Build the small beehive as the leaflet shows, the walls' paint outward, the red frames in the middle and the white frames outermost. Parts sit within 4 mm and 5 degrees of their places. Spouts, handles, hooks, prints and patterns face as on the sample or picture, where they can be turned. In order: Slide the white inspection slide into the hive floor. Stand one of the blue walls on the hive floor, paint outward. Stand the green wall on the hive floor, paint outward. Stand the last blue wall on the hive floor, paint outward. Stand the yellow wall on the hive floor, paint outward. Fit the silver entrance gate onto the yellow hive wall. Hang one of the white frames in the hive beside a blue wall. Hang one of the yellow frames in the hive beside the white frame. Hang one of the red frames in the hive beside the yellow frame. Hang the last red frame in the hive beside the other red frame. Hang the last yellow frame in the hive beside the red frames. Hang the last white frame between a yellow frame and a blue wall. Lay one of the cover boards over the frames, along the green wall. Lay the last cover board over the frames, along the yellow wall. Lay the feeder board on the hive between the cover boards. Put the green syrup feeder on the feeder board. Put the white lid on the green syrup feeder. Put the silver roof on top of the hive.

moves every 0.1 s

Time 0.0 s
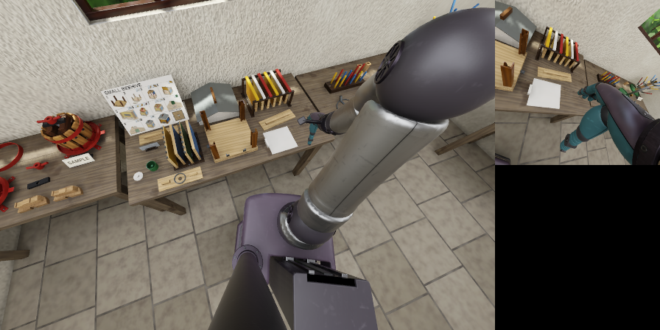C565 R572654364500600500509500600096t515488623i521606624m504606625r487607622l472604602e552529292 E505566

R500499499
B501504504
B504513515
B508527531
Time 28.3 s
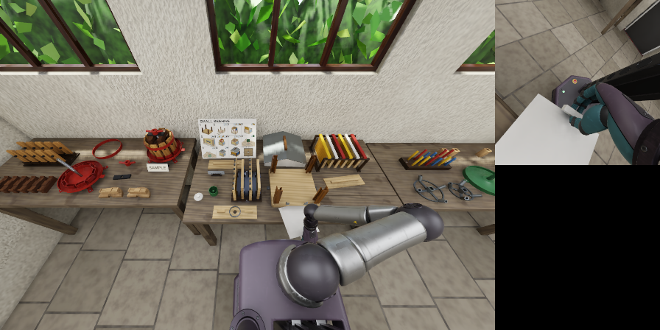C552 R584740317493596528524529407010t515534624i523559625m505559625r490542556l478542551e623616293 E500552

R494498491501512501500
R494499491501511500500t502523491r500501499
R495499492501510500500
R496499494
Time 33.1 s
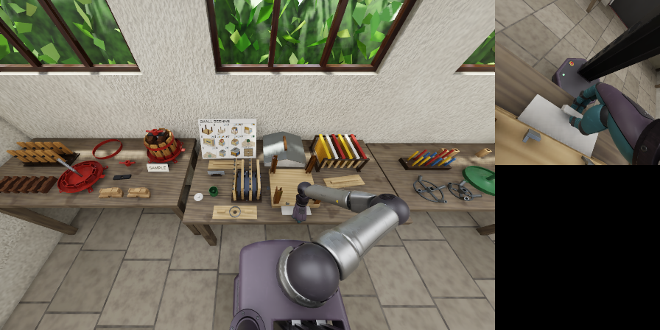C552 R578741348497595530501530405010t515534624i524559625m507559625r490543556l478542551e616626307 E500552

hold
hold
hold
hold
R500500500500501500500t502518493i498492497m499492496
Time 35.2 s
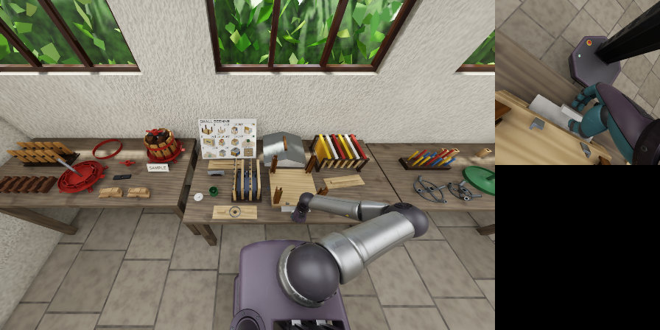C552 R578739350500579562500562421026t515526624i524568625m506567625r490541566l478539559e621622296 E500552

R499498498511500500500
R499498503509500499500
R499499510
R499499515503500500500
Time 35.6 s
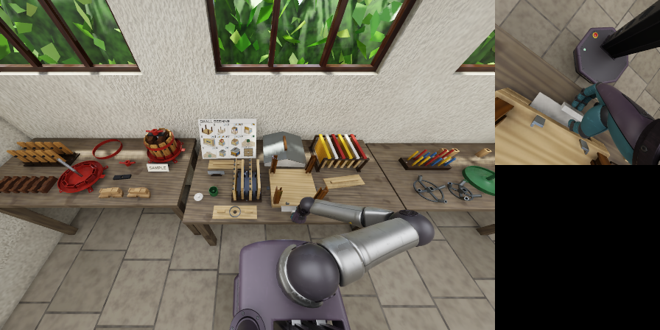C552 R578738352500572570501570428026t515526624i524568625m506567625r490541566l478539559e623624292 E500552

R499499518
R499499517501500500500
R499499514
R500500509
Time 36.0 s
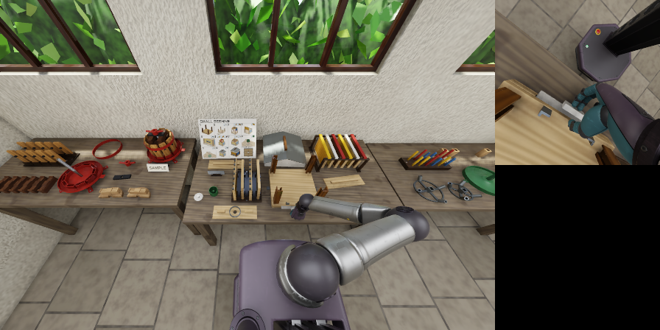C552 R578738357500571570501570429026t515526624i524568625m506568625r490541566l478539559e622624295 E500552

hold
hold
hold
R500491497t500501500
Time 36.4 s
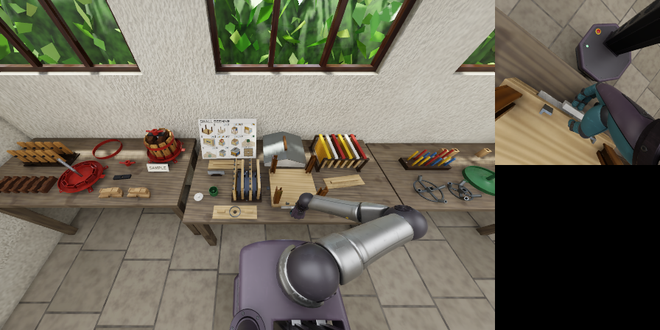C552 R578738358500571570501570429027t515526624i524568625m506569625r490541566l478539559e621624296 E500552

R499480493500500499500i500499500m500498500
R497465495498497497500m500497500
R494453501496494494500
R490449510493489490500t500499500m499500500e491457524
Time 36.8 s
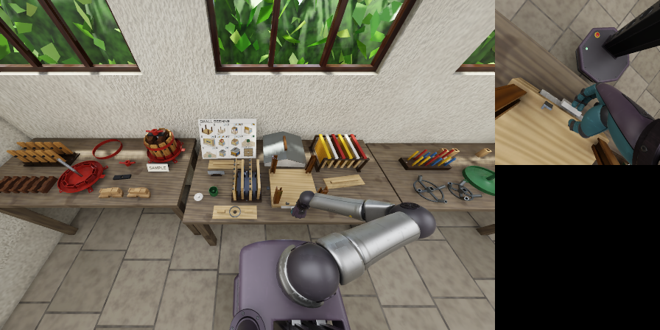C552 R577730357500572569504569428024t515527624i524567625m506566625r490541566l478539559e622617296 E500552

R488450517491486488500m500501500
R487456521490484486500
R486461523489483486500
R486467523489483486500
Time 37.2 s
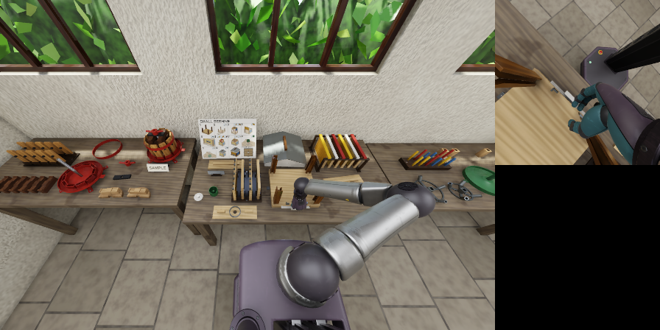C552 R574716362500579562525560424026t515526624i524567625m506567625r490541566l478539559e616605307 E500552

R485471523489482487500
R486475523489482488500
R485478522489481489500
R486480523489481489500
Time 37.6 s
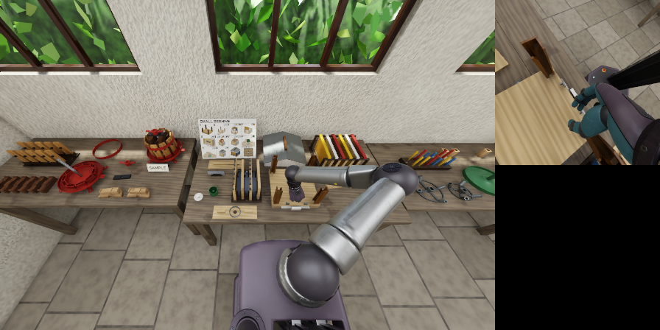C552 R570708369500586552547546424026t515526624i524567625m506567625r490541566l478539559e607598318 E500552

R486482522489481489500
R486483523489481490500
R486485523489480490500
R486486523489480491500
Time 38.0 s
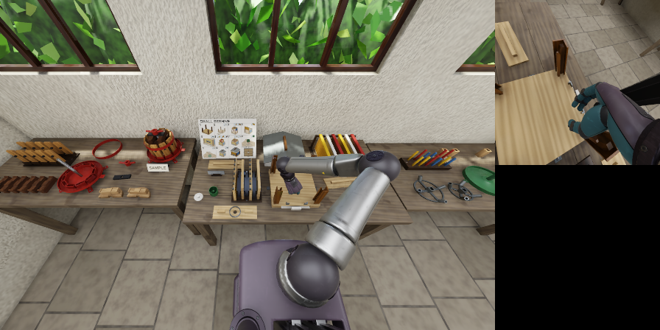C552 R565703376500591541566531432026t515526624i524567625m506567625r490541566l478539559e598595327 E500552

R486487523490479492500e474499521
R486488523490479493500e476502519
R486489522489479493500
R487491522489479493500
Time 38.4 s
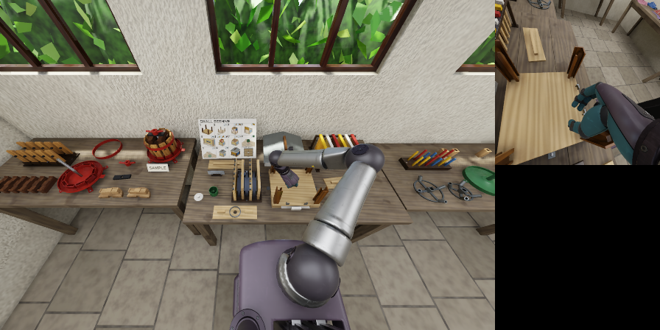C552 R561700383500595530582517446026t515526624i524567625m506567625r490541566l478539559e590595333 E500552

R487492522489479494500
R487494523489478495500
R486495523489478496500
R486497523490478496500
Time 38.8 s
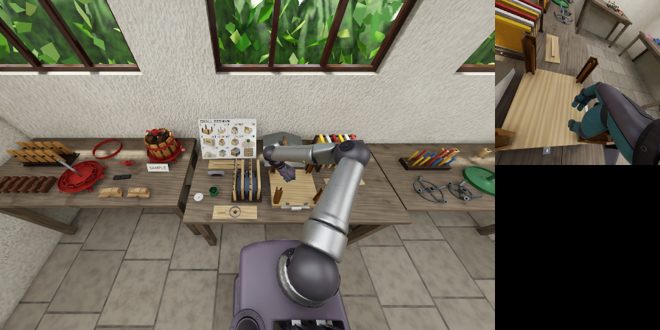C552 R557698389500598518593506465026t515526624i524567625m506567625r490541566l478539559e582595338 E500552

R486498523490478497500
R487499522490479498500
R488500521490479498500
R490501518491482499500
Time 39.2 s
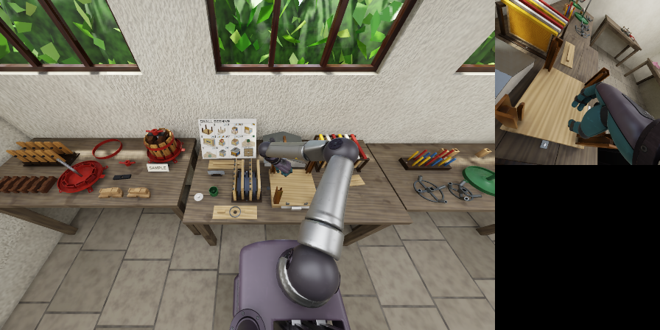C552 R553698396500600507599501487026t515526624i524567625m506567625r490541566l478539559e576597341 E500552

R492501514493486499500
R495500509496491500500
hold
hold
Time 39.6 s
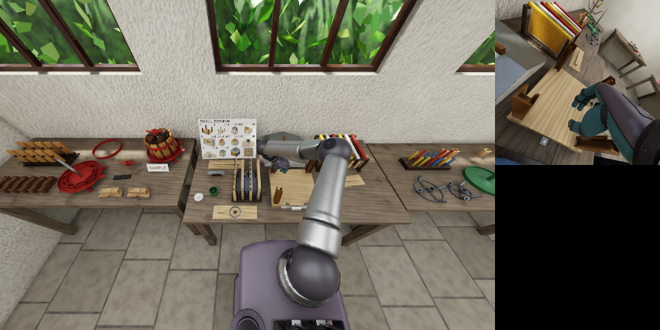C552 R551698400500600500600500500026t515526624i524567625m506567625r490541566l478539559e573598343 E500552

hold
hold
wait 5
B500504500
B501516500
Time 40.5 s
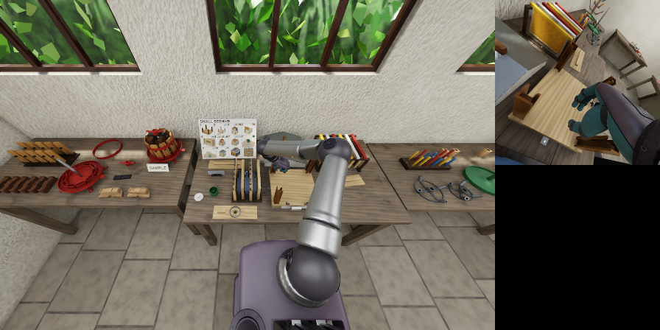C552 R550698400500600501600500500026t515526624i524567625m506567625r490541566l478539559e572598343 E500552

B502532500
B503547499
B503555499
B503555499
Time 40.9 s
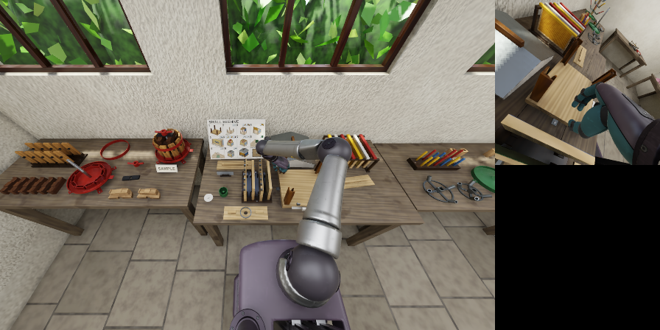C552 R550698400500600501600500500026t515526624i524567625m506567625r490541566l478539559e576598343 E500552

B503547500
B502534500
B501517500
hold
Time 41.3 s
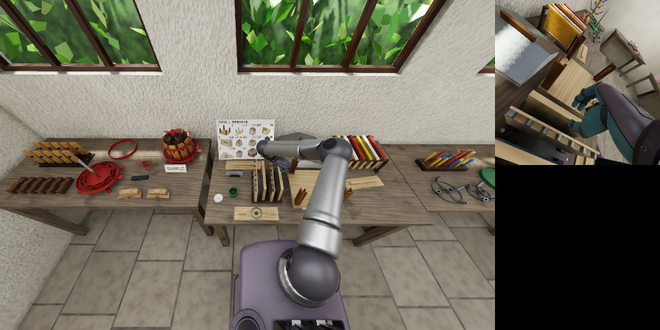C552 R552698400501600501600499500026t515526624i524567625m506567625r490541566l478539559e575598343 E500552

hold
hold
hold
hold
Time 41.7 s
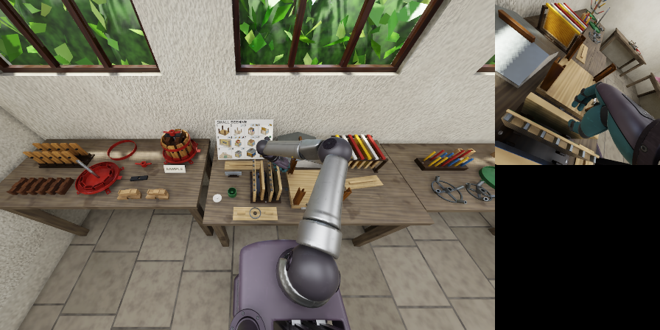C552 R551698400500600501600500500026t515526624i524567625m506567625r490541566l478539559e573598343 E500552

hold
hold
hold
R501508498
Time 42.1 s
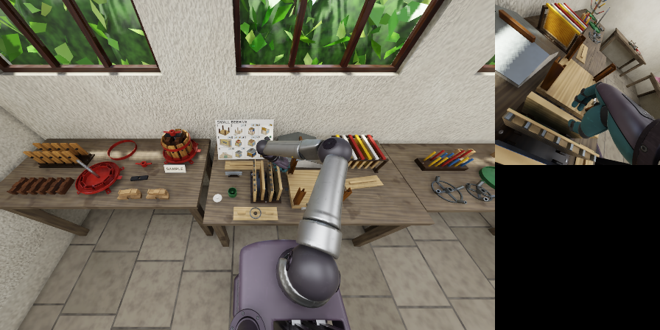C552 R551698400500600501600500500026t515526624i524567625m506567625r490541566l478539559e573598343 E500552

R501516497
R501523497500499501500
R501525497
R501524498
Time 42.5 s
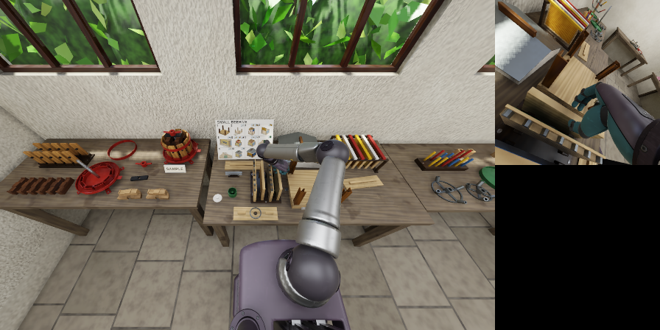C552 R551705399499600500600501501026t515526624i524567625m506567625r490541566l478539559e573601344 E500552

R500522498
R500516498
hold
hold
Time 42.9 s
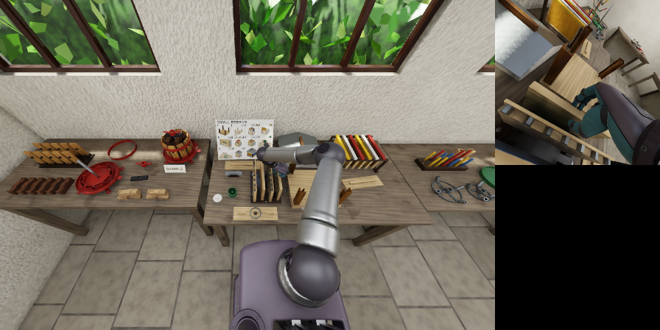C552 R551710399499600500600501501026t515526624i524567625m506567625r490541566l478539559e572605344 E500552

hold
hold
Rt500505500i500496500m500495500
hold
Rt500505500i500496500m500495500
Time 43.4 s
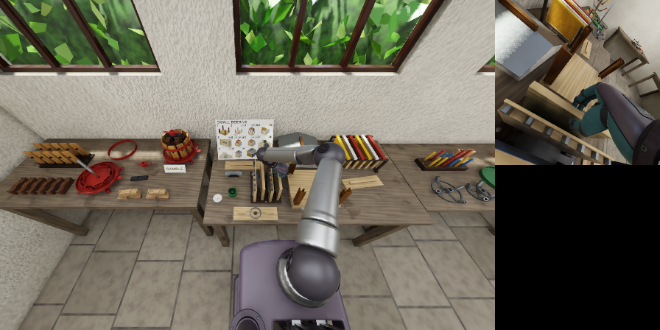C552 R551710399499600500600501501018t515530624i524563625m506563625r490541566l478539559e572605345 E500552

Rt500504500i500496500m500495500
Rt500504500i500496500m500495500
Rt500505500i500496500m500497500
Rt500500499i500495500m500500499
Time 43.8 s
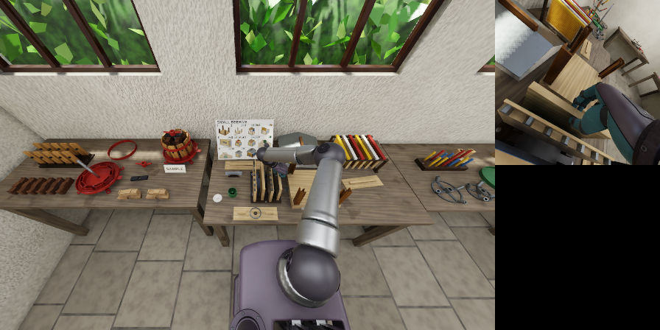C552 R551710399499600501600501501013t515532625i524560626m507560626r490541566l478539559e572605345 E500552

R500499499t501508498i499498499m500496498r500500499
R500497499t501515495i498495498m499492497r500500497l501500498
R500492499t502521493i498493497m499490496
R500481499r500500497l501500497
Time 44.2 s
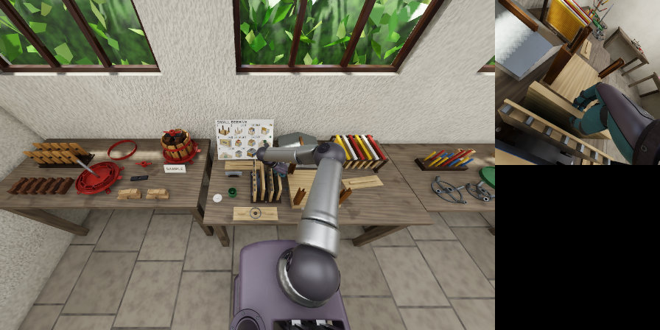C552 R551709399499600500600501501011t515534624i523560625m506560626r490541564l479539558e572605344 E500552

R501468500i499491497r500500497
R501452499m500490496l501500498
R501437499r500500497l500500498
R503428499e509458486
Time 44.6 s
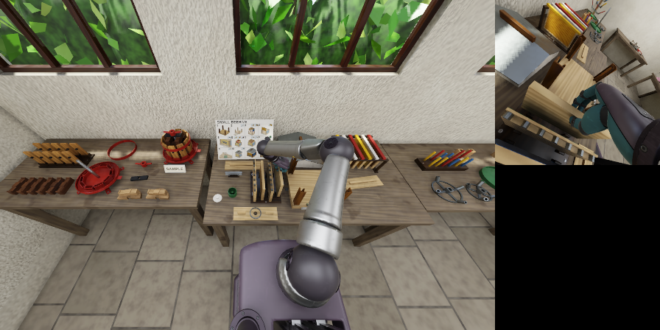C552 R551695399499600501600501501011t515534624i524560625m507559626r490540561l479540555e574597342 E500552

R506423499r500501497l500500498e511457482
R515425498
R525427498r500501497l500501498
R537434496
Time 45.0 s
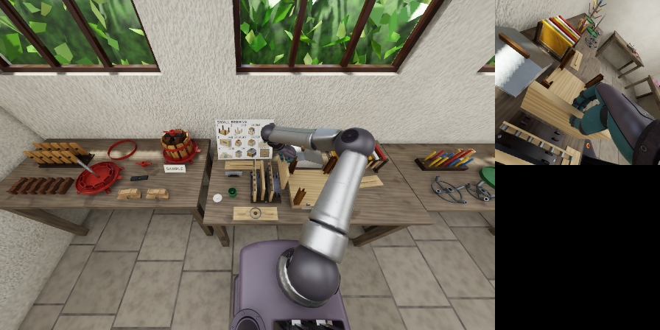C552 R556672399499600501600501501011t515534624i524560625m507559626r490541558l478540553e578582336 E500552

R547441496
R557450496m499490495r500501499l500501499
R564458496
R569465495
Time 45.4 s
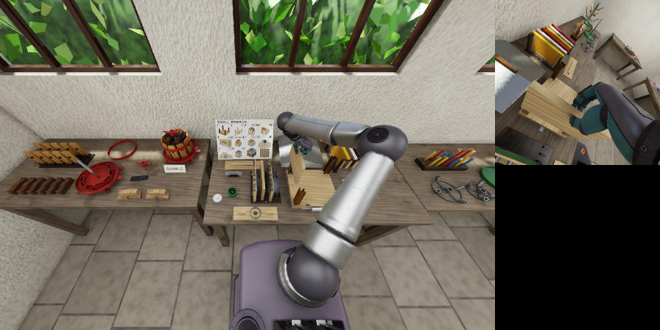C552 R573656398499600500600501501011t515534624i524560625m507559626r490542556l478541552e586572325 E500552

R572471495e527488469
R574478495500500499500
R575484495
R576492495
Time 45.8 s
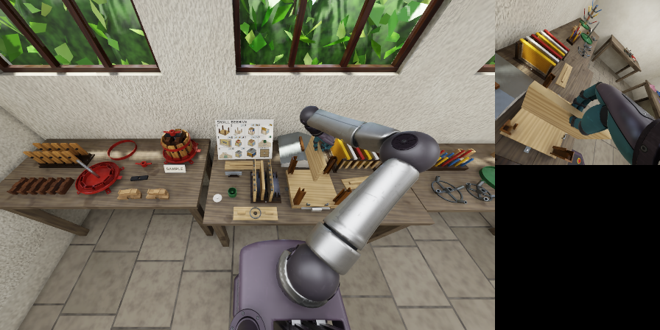C552 R596650398500600500600500501011t515534624i524560625m507559625r490542556l478541551e594569316 E500552

R577499494
R576506494
R576511495
R575514495
